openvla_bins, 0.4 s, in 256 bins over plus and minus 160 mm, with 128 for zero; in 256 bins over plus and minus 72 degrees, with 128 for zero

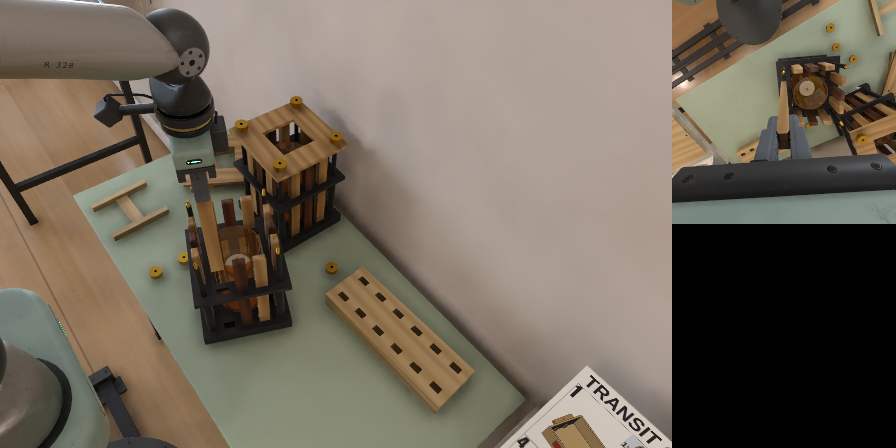R -190 -50 722, -7 62 78, -27 -76 59, 11. Base. Camera 985, 6 -62 -78

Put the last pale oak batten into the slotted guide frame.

126 145 150 128 128 128 0 128 128 128
